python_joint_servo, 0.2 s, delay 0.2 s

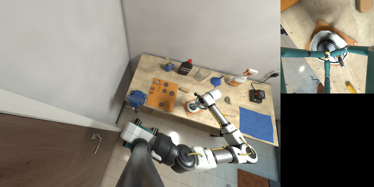R joints 63 63 -76 115 74 -87 97, 504 -321 75, 0 -1 -100, 71 -71 0, 17, tips 0 -14 165, 13 8 167, -13 8 167. Torso joints 496. Base. Camera 26 16 1095, 32 17 -93, 46 -89 -1
arm.servo_j([1.105, 1.096, -1.328, 2.011, 1.299, -1.510, 1.685])
arm.gripper.move(0.017)
arm.move_thumb(0.000, -0.014, 0.165)
arm.move_index(0.013, 0.008, 0.167)
arm.move_middle(-0.013, 0.008, 0.167)
torso.move(0.496)
base.move(0.000, 0.000, 0.000)

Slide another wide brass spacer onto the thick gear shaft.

arm.servo_j([1.059, 1.085, -1.346, 1.982, 1.255, -1.456, 1.675])
arm.gripper.move(0.002)
arm.move_thumb(0.000, -0.011, 0.163)
arm.move_index(0.009, 0.005, 0.165)
arm.move_middle(-0.009, 0.005, 0.165)
